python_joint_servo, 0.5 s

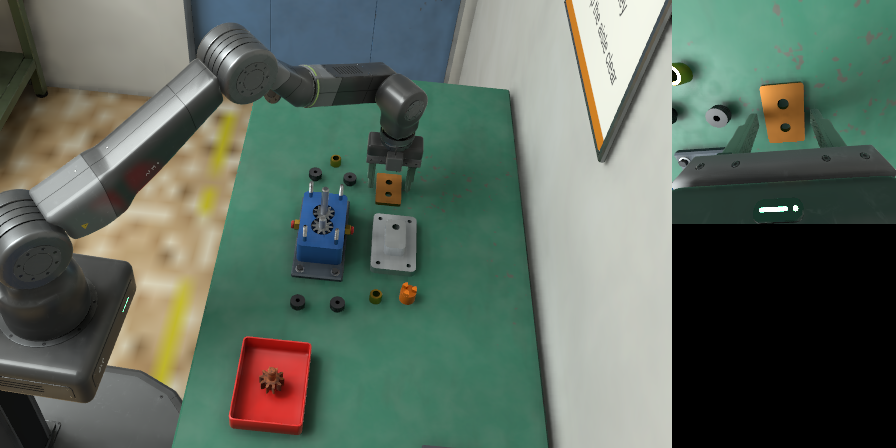R joints -44 72 38 0 70 -49, 619 456 24, 0 0 -100, 100 6 0, 68. Torso joints 513. Base. Camera 591 -696 1175, -4 66 -75, 99 14 6
arm.servo_j([-0.774, 1.263, 0.660, -0.001, 1.215, -0.859])
arm.gripper.move(0.068)
torso.move(0.513)
base.move(0.000, 0.000, 0.000)

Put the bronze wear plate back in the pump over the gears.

arm.servo_j([-0.774, 1.282, 0.653, -0.001, 1.206, -0.859])
arm.gripper.move(0.028)
